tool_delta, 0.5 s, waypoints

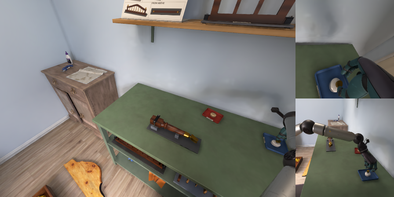R 819 637 402, 0 100 0, 99 0 13, 32, tips 15 23 124, 24 70 125, 6 70 125, -10 40 66, -21 39 59. Base. Camera 706, 0 63 78, 100 0 0

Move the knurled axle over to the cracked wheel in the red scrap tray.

R502498500500500500501t500500500i500501500m500500501r500500500l501500500 B500500500
